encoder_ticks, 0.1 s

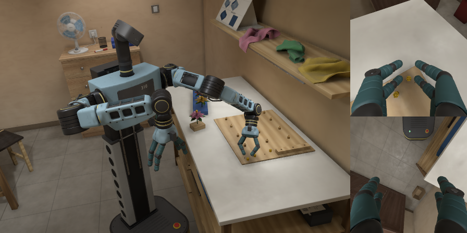R joints 111 34 -96 86 -73 97 143, 504 -140 326, 0 0 -100, 0 100 0, 112, tips 19 -66 131, 19 66 131, -19 66 131, -19 -66 131. L joints 94 -1 129 88 -74 -85 -62, 477 366 60, 33 -56 -76, -86 -51 0, 24, tips 19 20 131, 19 -20 131, -19 -20 131, -19 20 131. Torso joints 728. Base. Camera 1199 -626 956, -69 53 -48, 64 76 -8
3313,2430,961,3032,1219,3155,3677,112,19,-66,131,19,66,131,-19,66,131,-19,-66,131,3119,2041,3521,3046,1208,1079,1344,24,19,20,131,19,-20,131,-19,-20,131,-19,20,131,728,0,0,2048

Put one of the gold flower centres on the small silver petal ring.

3312,2429,964,3030,1219,3158,3676,112,19,-66,131,19,66,131,-19,66,131,-19,-66,131,3092,2025,3530,3073,1290,1105,1371,18,19,16,131,19,-15,131,-19,-15,131,-19,15,131,727,0,0,2048
